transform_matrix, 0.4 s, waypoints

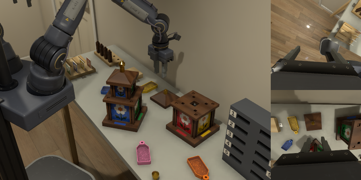R 390 -501 172, 0 0 -100, -29 -96 0, 36. L 401 382 334, 0 0 -100, 0 -100 0, 110. Base. Camera -635 -1119 885, 67 49 -56, 57 -82 -4
right matrix: 0.957 -0.291 0.001 0.390 -0.291 -0.957 -0.005 -0.501 0.003 0.004 -1.000 0.172; gripper: 0.036
left matrix: 1.000 0.000 -0.002 0.401 0.000 -1.000 0.001 0.382 -0.002 -0.001 -1.000 0.334; gripper: 0.110
base: 0.000 0.000 0.000

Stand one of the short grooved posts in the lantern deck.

right matrix: 0.947 -0.321 0.003 0.449 -0.321 -0.947 -0.004 -0.357 0.004 0.003 -1.000 0.167
left matrix: 1.000 0.000 -0.002 0.401 0.000 -1.000 -0.001 0.383 -0.002 0.001 -1.000 0.334
